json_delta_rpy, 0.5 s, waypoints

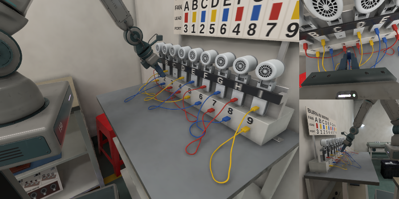R 584 196 934, 56 1 -83, 3 -100 1, 11. Camera 310 -468 1173, 26 85 -46, 94 -32 -7

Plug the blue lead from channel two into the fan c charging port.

{"arm": {"position": {"x": 48.6, "y": 21.9, "z": -12.9}, "rotation": {"roll": 0.5, "pitch": 0.1, "yaw": 7.3}, "grip": 0.00}}
